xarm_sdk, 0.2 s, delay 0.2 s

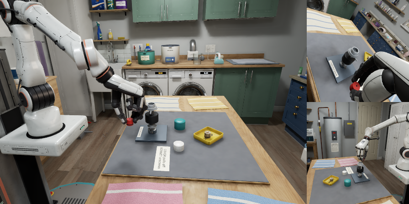R 513 -91 1014, -1 -1 -100, 83 55 -1, 18, tips 21 45 176, 33 84 179, 8 84 177, -14 58 83, -30 58 76. Camera 698 -741 1331, -12 93 -35, 99 12 -3
arm.set_servo_cartesian([513.3, -91.5, 1014.4, -179.4, 0.2, 123.6])
arm.set_gripper_position(113)
arm.move_thumb(20.9, 44.7, 176.1)
arm.move_index(33.4, 83.8, 178.5)
arm.move_middle(8.2, 84.5, 177.4)
arm.move_ring(-14.0, 57.5, 83.3)
arm.move_little(-30.4, 57.9, 75.5)

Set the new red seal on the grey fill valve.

arm.set_servo_cartesian([554.0, -20.6, 1063.6, -180.0, 0.0, 123.6])
arm.set_gripper_position(20)
arm.move_thumb(23.1, 62.9, 170.5)
arm.move_index(31.8, 73.6, 175.0)
arm.move_middle(8.0, 76.7, 174.3)
arm.move_ring(-14.6, 60.0, 79.8)
arm.move_little(-30.4, 58.9, 72.5)
